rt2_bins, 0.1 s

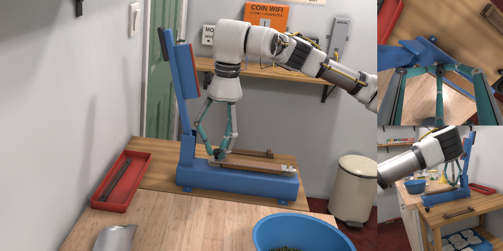R 591 175 96, 0 0 -100, -97 -25 0, 21, tips 0 -16 199, 16 9 200, -15 7 200. Camera 439 1080 545, 23 -89 -39, -96 -28 8

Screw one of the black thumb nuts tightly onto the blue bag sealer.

0 128 128 128 128 128 86 248 128 130 128 126 127 128 130 127 128
